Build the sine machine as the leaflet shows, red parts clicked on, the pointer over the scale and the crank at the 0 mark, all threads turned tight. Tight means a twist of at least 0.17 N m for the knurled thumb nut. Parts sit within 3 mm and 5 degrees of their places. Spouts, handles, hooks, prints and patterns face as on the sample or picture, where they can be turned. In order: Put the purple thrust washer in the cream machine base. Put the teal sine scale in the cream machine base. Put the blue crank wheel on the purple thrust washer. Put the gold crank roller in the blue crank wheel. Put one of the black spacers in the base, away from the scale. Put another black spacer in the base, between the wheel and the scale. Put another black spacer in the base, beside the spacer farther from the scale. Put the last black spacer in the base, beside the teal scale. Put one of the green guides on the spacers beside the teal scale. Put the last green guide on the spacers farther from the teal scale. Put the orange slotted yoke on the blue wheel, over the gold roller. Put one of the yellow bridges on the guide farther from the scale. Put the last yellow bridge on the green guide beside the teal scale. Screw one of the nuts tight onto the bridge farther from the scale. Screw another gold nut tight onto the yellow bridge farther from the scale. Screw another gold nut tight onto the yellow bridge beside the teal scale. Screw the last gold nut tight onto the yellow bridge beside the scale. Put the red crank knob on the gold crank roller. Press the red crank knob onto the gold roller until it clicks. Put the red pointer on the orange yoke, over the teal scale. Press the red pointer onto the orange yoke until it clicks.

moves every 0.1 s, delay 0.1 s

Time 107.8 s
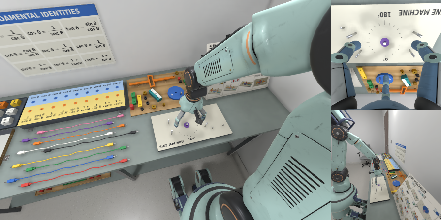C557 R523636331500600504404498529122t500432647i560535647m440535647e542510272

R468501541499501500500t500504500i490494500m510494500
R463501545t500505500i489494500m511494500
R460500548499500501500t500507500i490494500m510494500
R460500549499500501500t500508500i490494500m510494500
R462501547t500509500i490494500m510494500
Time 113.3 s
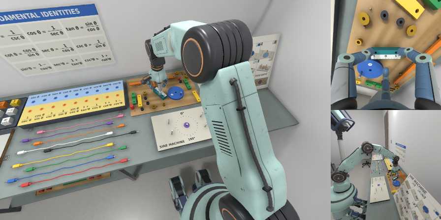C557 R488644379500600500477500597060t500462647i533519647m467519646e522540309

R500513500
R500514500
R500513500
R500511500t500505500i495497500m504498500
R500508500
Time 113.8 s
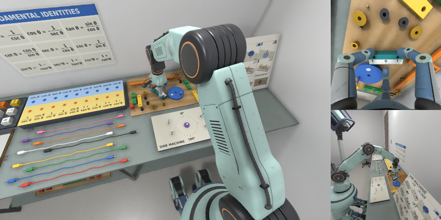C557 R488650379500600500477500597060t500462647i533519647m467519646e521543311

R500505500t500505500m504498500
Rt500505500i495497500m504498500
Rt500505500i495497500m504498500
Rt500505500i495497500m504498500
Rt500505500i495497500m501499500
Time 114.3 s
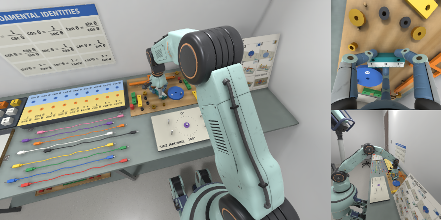C557 R488653379500600500477500597045t500470647i526515647m473516647e521544312

Rt500499500i495497500m499500500
Rt500499500i494497500
Ri494497499
Rt500503499i496498498m504498499
Rt500507498i492496496m510495497
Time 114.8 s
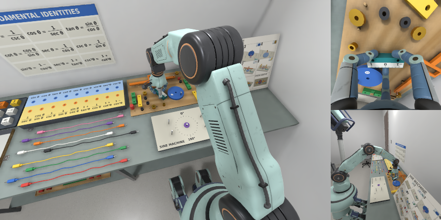C557 R488653379500600500477500597042t500471647i521512647m471516647e521544312

Rt500511497i488494494m515492495
Rt500511496i487494493m516492494
R500496500i487495494m516492494
R501491499m517491494
R505485496500498500500t500506498i489499496m516491494
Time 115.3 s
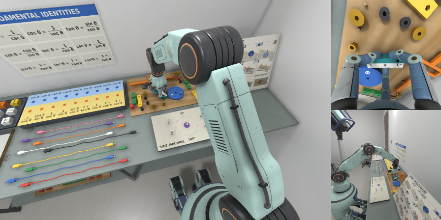C557 R488652379500600500477500597032t500478645i518506644m472515647e521544312

R511479492500495500500i489500497
R520475486500492500500
R529473480499488500500i489501497
R538476473499484500500i488501496
R544481467499481500500
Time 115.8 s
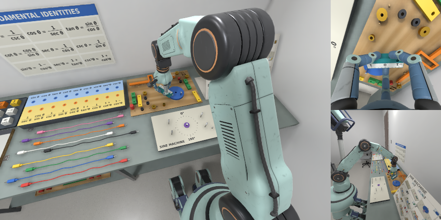C557 R497641373500600500465500594032t500478645i517506645m472515647e527533304

R550487464499480500500
R553493462499480499500
R554497462499480499500
R553498462499480500500
R553499462499480500500i488502496m516490494
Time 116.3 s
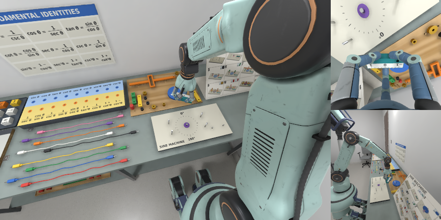C557 R526635352499600499431500572032t500479645i517507645m472515647e542515284

R552500462499481499500
R551500463499480499500
R548501465499480499500t500506498i490496495m517492494
R541502471500483499500
R535503475500485499500
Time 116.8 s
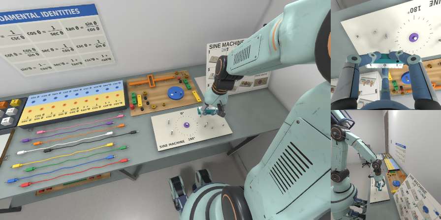C557 R553635332499600499410500543031t500479645i516507645m472515647e548510271

R526505482499488499500i489498496
R519508488499492499500i489499496m516490494
R511512493499495499500i489500496
R505514496
R502514498
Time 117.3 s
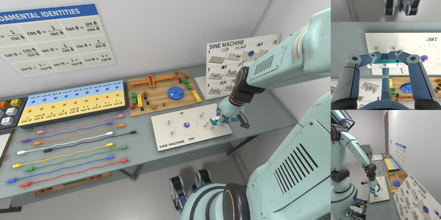C557 R564639324500600498404500527030t500479645i516505644m472515647e549510272

R501513500
R500509501
R500505500
R500503500
Ri489501497m516490494
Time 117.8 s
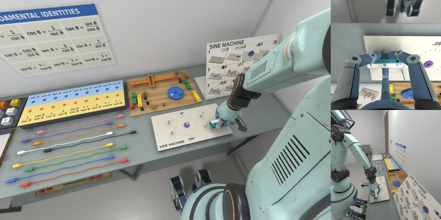C557 R565644324500600498404501527030t500479645i516505644m472515647e550511275

hold
hold
R499501498506502500500
R498502497510504500500
R499502497507504500500
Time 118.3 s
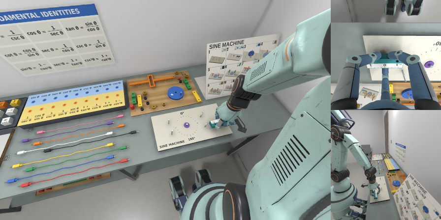C557 R565645324500600501404500528030t500479645i516506645m471515647e550511274

R500503499
R500503501
R500503501
R500504500
R500504500i489502496
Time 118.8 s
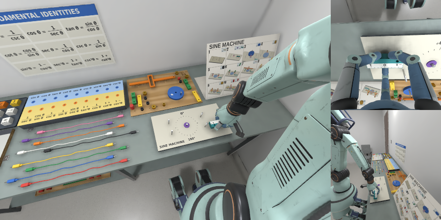C557 R564646324500600508405498531030t500479645i516506645m471515647e550511274

R500504500
R500503500
R500503500
hold
hold
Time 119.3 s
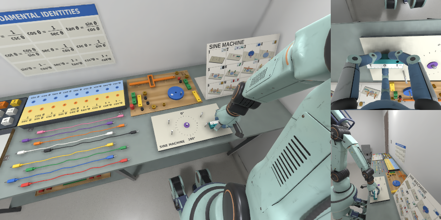C557 R564647324500600508405498531030t500480644i515506644m471515647e550511275

R500498500
R500494500
R500493500i491497496m518492494
R500495500
R500497500
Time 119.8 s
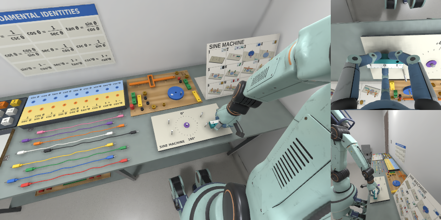C557 R564646324500600508405498531030t500480645i515506644m471515647e550510273

Ri490499496m516491494
R500499500
Ri489500496m515490494
hold
hold
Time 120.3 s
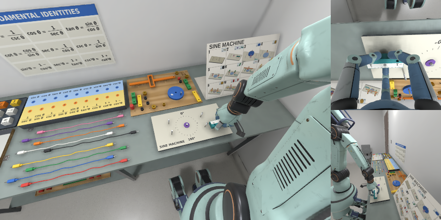C557 R564645324500600507405498531030t500480645i516505644m472515647e550510272

R500502500501501501500i490500496
R500504501501502501500
R500505501i490501496
R500504500
R500503500
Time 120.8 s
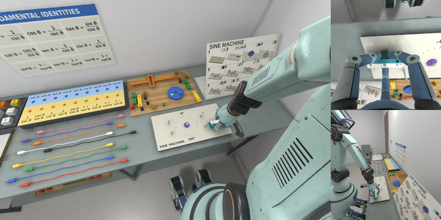C557 R564646324499600508406497533030t500479645i516505644m471515647e550510274

R500503500
R500504500
R500504500
R500503499m516489494
Ri489501496
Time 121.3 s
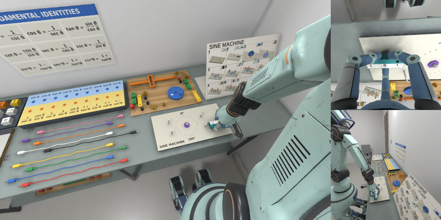C557 R564648324499600508406497533030t500480644i515505644m471516647e551511276

hold
Ri489502496
hold
R500502500
R500504501m515488493
R500504500
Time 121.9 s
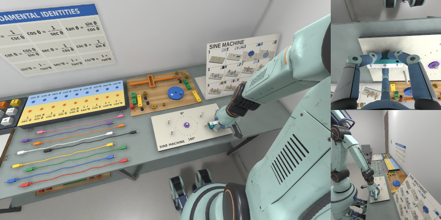C557 R564649324499600508406497533030t500480644i515505644m471515647e551511276

R500503500t500503499i493500498m512491496
Rt500501499i497501499m504497499
Rt500499500i501501500m499501500
Rt500497500i503502500m498502500
Rt500495500i505503500m496502500
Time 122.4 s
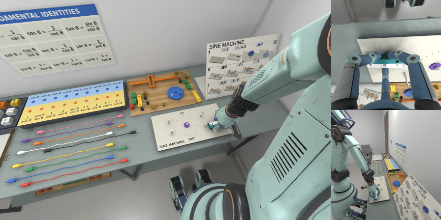C557 R564650324499600508406497533032t500479645i516505644m469516647e551512277

Rt500485501i516512502m492505499
Ri516513502m494504499
Rt500490501i511510502m500502499
R500499500t500496501m504499500
R500496500
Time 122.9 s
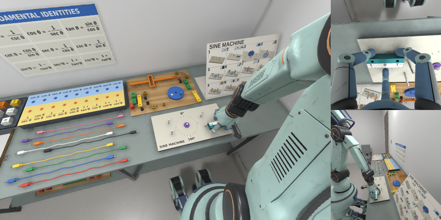C557 R564650324499600508406497533059t500464646i532518646m465520646e551512277

R500491501500501500500
R496484504500502501500
R491477510500504501500t500493500i506504500m495503500
R485471518499508500500t500482500i516510500m485509500
R478466526498511501500t500475500i522513500m479512500
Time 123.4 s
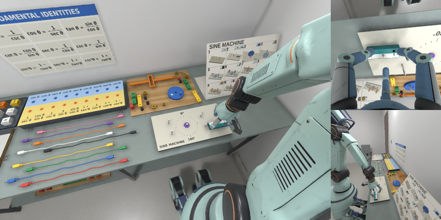C557 R560640328499600508408496539070t500456647i537521647m463521647e548509270

R470466535498514501500
R465470541498516501500
R462478545498517501500
R460486547499517502500
R459494547499517502500
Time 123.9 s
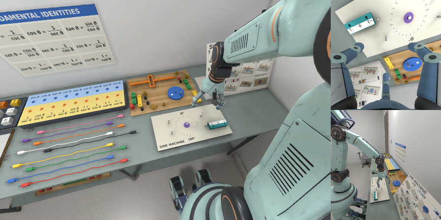C557 R543626348500600504422498562109t500437646i554531646m446531647e546510274

R460501547499517501500
R460508547499517501500
R463515543499517501500
R468521538499516501500
R473524532499513501500
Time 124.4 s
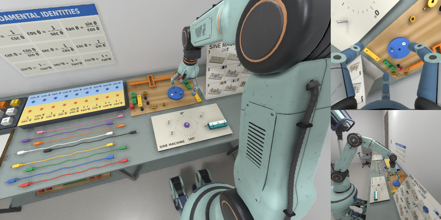C557 R520630374501600500448500585109t500437646i554531646m446531647e537526299

R481525523500510501500
R487524516501507501500
R493520509501504501500
R497516505500502500500
R499511502
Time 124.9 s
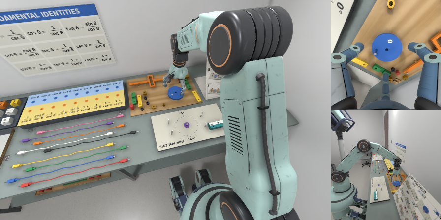C557 R514641382500600500458500591109t500437646i554531646m446531647e533535308

R500506501
R500503500
hold
hold
hold
R501506500
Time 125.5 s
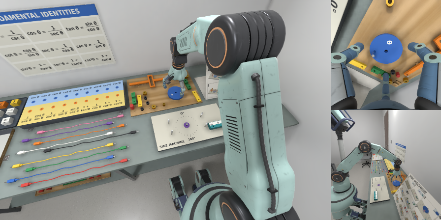C557 R514644382500600500458500591109t500437646i554531646m446531647e533537310

R501512500500501501500
R500515501
R500517501
R500516500
R500514500t500508500i495497500m504498500
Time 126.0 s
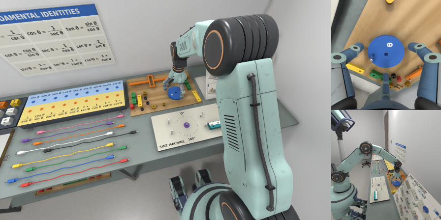C557 R514650382500600500459500591109t500437646i554531646m446531647e533539312

R500510500
R500505500i495497500m504498500
Rt500501500i495497500m504498500
Rt500495500i495497500m504498500
R500500500i499500500m504498500
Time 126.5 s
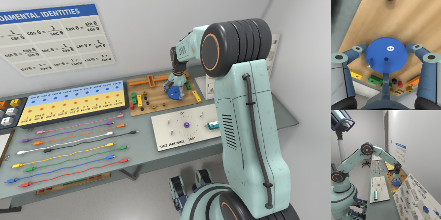C557 R514654382500600500459500591098t500444646i549529646m450529647e532541314

Rt500503500i492496500m508496500
Rt500513500i483491499m516491499
Rt500519499i476487497m523487497
Rm523488497
Ri477488497
R500499499501499500500
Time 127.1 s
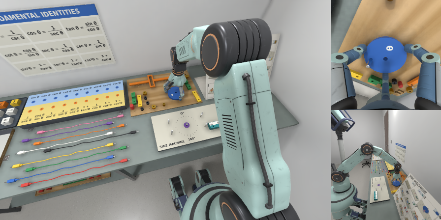C557 R514655382500600500459500591093t500445647i547526646m452526647e532541314

R501495496501494500500
R501490492500489500500
R503482486500481500500
R504476479500472499500
R506473472500463499500
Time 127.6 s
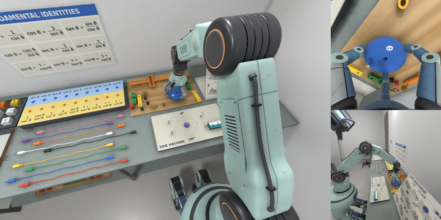C557 R515649378499600501439499579093t500445647i547526646m452526647e534534307

R507474467499457500500
R507478464499455500500
R508483463499455499500
R508489462499455499500m523490497
R507494462499455500500
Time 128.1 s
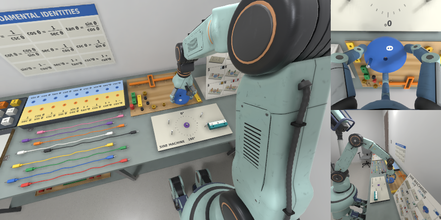C557 R518638361500600500402500519093t500445647i547526646m452526647e537522294

R507497462500455500500
R508498462500455499500
R508500464499455499500
R507502466499455499500
R506505470499459500500
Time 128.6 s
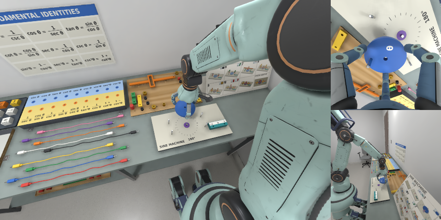C557 R523636341500600500421500438093t500445647i547526646m452527647e540513280

R505507475499466500500i476489497
R504511482499474500500
R502513487500481500500
R501514493500489500500
R501513496500495500500
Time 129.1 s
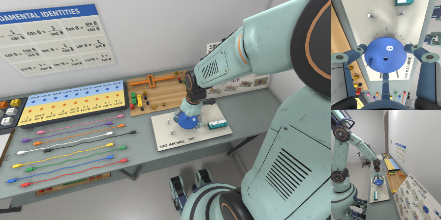C557 R525641328500600500469500405093t500445647i547526646m452527647e542511275

R501509499
R500505500
R500502500
R500501500
hold
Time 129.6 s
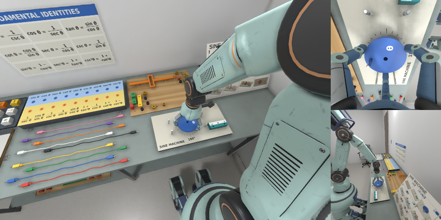C557 R525646327500600500473500404093t500445647i547526646m452527647e541513278

R500500500
Ri476489497m524490497
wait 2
R500502500500501499500
R500504499500503499500
R500504499
R500503500
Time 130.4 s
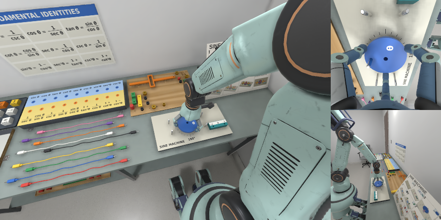C557 R525647327501600500471500404093t500445647i547526647m453527647e540513279

R500503500
R500504500
R500504500i475490496m524490497
R500503500
hold
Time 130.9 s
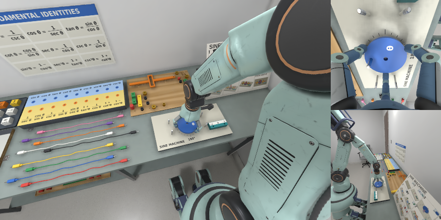C557 R525649327501600500471500404093t500445647i547527647m453527647e540514280

hold
R500500500
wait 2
R500502500
R500505500t500511499i481492498m519493498
Rt500504500i494497500m506498500
Rt500499500i501501500m499500500
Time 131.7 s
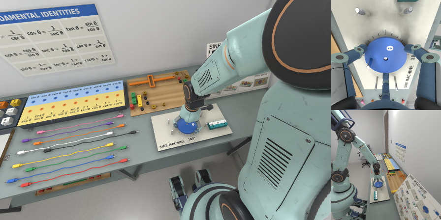C557 R525650327501600500471500404093t500445647i547527647m453527647e539515282

Rt500497500i503502500m497501500
Rt500495500i504502500m496502500
Rt500491500i507504500m493505500
Rt500494500i505503500m495504500
Rm497502500
hold
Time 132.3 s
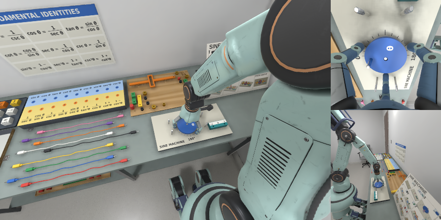C557 R525651327501600500471500404111t500436647i555531647m445532647e539515282

R500499500
R500496500
R499492500
R497484504
R493477509t500509500i495497500m505497500
R486473516t500515500i489494500m510494500
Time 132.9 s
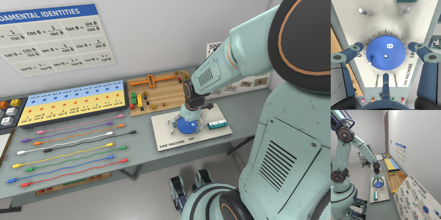C557 R524645328501600500471500404111t500436647i555531647m445532647e540513278

R479472523m510494500
R472476531t500507500i489494500m510494500
R468482536500499500500i489494500m510494500
R466490539t500501500i489494500m510494500
R467498538t500504500i490494500m510494500
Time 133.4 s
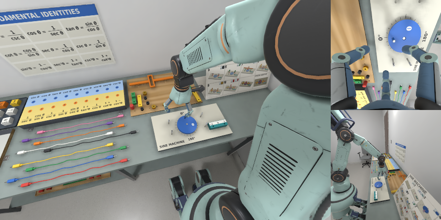C557 R510633344501600500471500404078t500451647i539523647m459523647e536516283

R471506533500500501500t500511500i490494500m511494500
R476511528t500512500i490494500m511494500
R482516521t500512500i489494500m511494500
R487518514501499501500t500512500i489494500m511494500
R493517508t500512500i495497500m505497500
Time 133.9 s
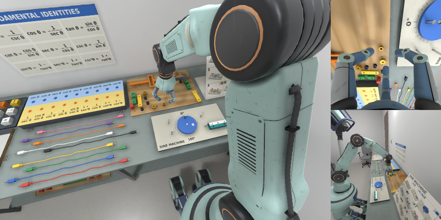C557 R498637358501600499471499404050t500463647i526515647m473515647e529524294

R497514504t500512500i495497500m505497500
R499510502t500503499i496498498m505497498
R500506501t500506497i488493495m512493495
Rt500503499i497498499m503498499
R500501500t500509498i492495497m508496497
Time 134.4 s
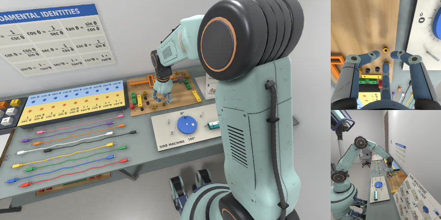C557 R496644360500600500472500404021t500477645i514508644m485508644e527528299

Rt500513496i489494494m511494494
Rt500499501i502501501m499501501
Rt500495503i508505504m492504504
hold
hold
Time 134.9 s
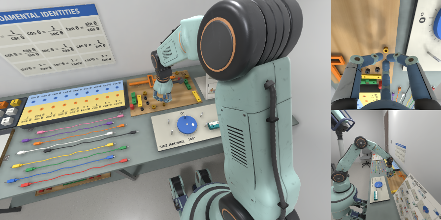C557 R495644360500600500472500404018t500481646i514508645m486508645e527528299

hold
Rm499501500
hold
hold
R501506500
R502511500500501500500
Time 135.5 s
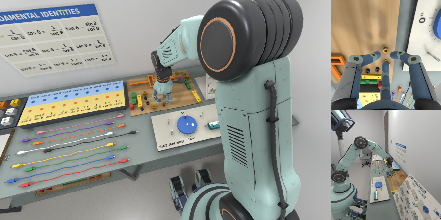C557 R496644360500600500472500404025t500479647i518510646m482510646e527528299

R502515501
R501516500
R500515500
R500513500t500506500i496498500m504498500
R500510500
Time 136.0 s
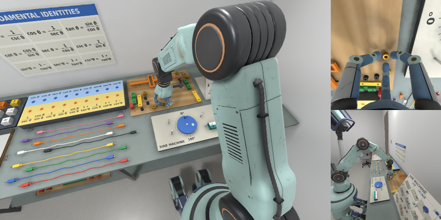C557 R496652361500600500471500404025t500479647i518510646m482510646e526531302

R500506500t500506500i496497500m504498500
Rt500506500i496497500m504497500
Rt500506500i496497500m504497500
Rt500506500i496498500m504497500
Rt500503498i497498498m503498498
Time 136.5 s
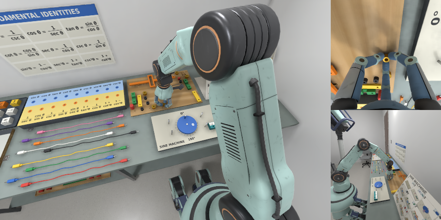C557 R496654361500600500471500404012t500488648i513507647m487508647e525533303

Rt500506496i492496495m507496495
Rt500506495i491494494m509495494
hold
Rt500506497i492495496m508496496
Rm507496497
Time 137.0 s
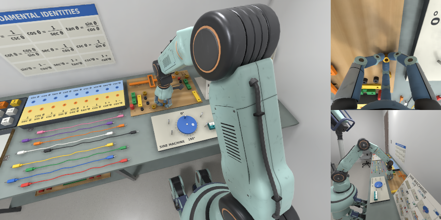C557 R496654361500600500471500404011t500488646i512507646m488507646e525533303

R500496500
R500491500
R500486500
R500481499
R504476496
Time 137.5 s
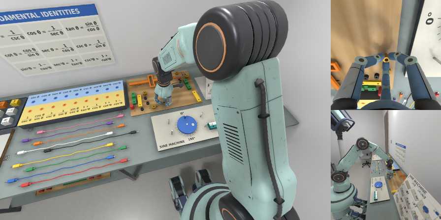C557 R496650360500600500471500404011t500488646i512507646m488507646e526531302

R509473492
R517476484
R525480477
R533487469
R538492465
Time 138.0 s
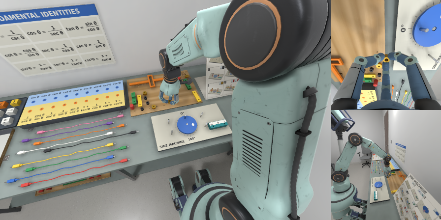C557 R505637352500600500471500404011t500488646i512507646m488507646e532521291

R536496467
R530498472
R522500480
R515502486
R509505492
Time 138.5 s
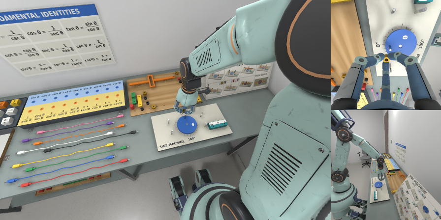C557 R521636337500600500471500404011t500488646i512507646m488507646e540513278

R505507496
R502507499
R500505500
R500503500
hold
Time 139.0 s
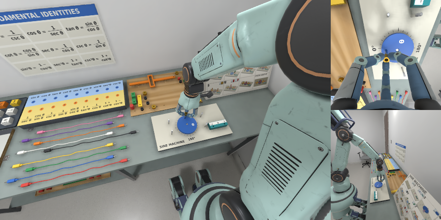C557 R523639336500600500471500404011t500488646i512507646m488507646e541513278

hold
hold
R500502500
R500504500
R500504500
R500503500
